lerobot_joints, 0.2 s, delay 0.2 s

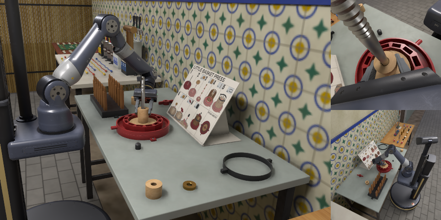R joints -14 50 82 -34 88 -33, 450 -31 90, -38 -67 -64, -87 49 1, 52. Torso joints 429. Base. Camera -16 -1335 587, 38 86 -33, 92 -40 3
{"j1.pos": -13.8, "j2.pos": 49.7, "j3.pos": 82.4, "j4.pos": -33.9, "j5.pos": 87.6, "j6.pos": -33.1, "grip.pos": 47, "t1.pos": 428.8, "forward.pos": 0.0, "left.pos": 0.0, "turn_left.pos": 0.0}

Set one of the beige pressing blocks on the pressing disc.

{"j1.pos": -13.9, "j2.pos": 49.9, "j3.pos": 82.5, "j4.pos": -34.1, "j5.pos": 87.5, "j6.pos": -32.9, "grip.pos": 65, "t1.pos": 428.7, "forward.pos": 0.0, "left.pos": 0.1, "turn_left.pos": 0.0}
